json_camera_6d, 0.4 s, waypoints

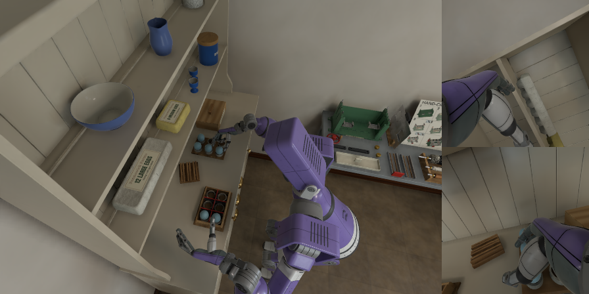R -11 -2 1346, -38 91 17, -85 -42 31, 37, tips 15 11 125, 15 82 126, 6 43 74, -10 40 66. L -82 264 803, -32 -82 47, 94 -32 8, 96, tips 15 12 123, 21 -106 124, 4 -106 125, -13 -107 122. Base. Camera 1197, 0 -60 -80
{"right": {"position": [-0.011, -0.002, 1.346], "rotation": [-0.358, 0.026, -0.933, -0.852, -0.419, 0.315], "gripper": 0.037, "thumb": [0.015, 0.011, 0.125], "index": [0.015, 0.082, 0.126], "middle": [0.006, 0.043, 0.074], "ring": [-0.010, 0.040, 0.066]}, "left": {"position": [-0.082, 0.264, 0.803], "rotation": [-0.083, -0.469, -0.879, 0.944, -0.321, 0.082], "gripper": 0.096, "thumb": [0.015, 0.012, 0.123], "index": [0.021, -0.106, 0.124], "middle": [0.004, -0.106, 0.125], "ring": [-0.013, -0.107, 0.122]}, "base": [0.000, 0.000, 0.000]}

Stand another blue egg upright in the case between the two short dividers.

{"right": {"position": [0.009, -0.025, 1.394], "rotation": [-0.429, -0.005, -0.903, -0.778, -0.506, 0.372], "gripper": 0.037, "thumb": [0.015, 0.011, 0.125], "index": [0.015, 0.083, 0.126], "middle": [0.006, 0.043, 0.074], "ring": [-0.010, 0.041, 0.065]}, "left": {"position": [-0.082, 0.264, 0.804], "rotation": [-0.083, -0.470, -0.879, 0.943, -0.322, 0.082], "gripper": 0.096, "thumb": [0.015, 0.012, 0.123], "index": [0.021, -0.106, 0.124], "middle": [0.004, -0.106, 0.125], "ring": [-0.013, -0.107, 0.122]}, "base": [0.000, 0.000, 0.000]}
